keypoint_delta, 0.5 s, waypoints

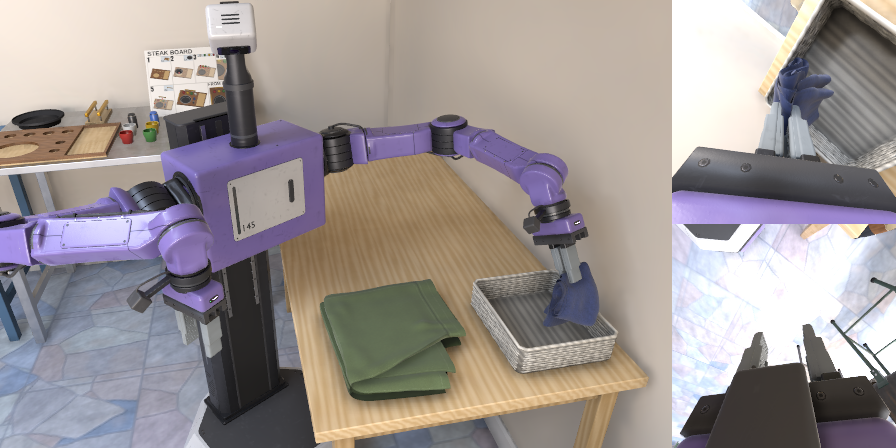R -240 613 703, 0 100 0, 83 0 -56, 45. L 460 639 910, 26 87 -41, -48 49 73, 9. Base. Camera 815, -1 49 87, 100 2 0

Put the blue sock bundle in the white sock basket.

R500500500 L501536500519498509522502522 B500500500
